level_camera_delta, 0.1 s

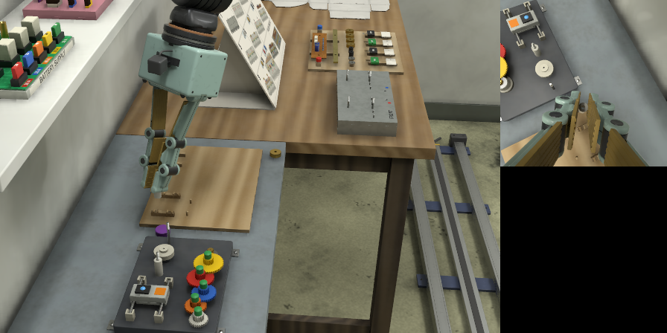R -166 645 997, -26 92 -28, -78 -2 63, 12. Base. Camera 759, 0 53 85, 100 0 0

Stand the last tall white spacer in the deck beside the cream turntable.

R516493456495474500488 B500500500
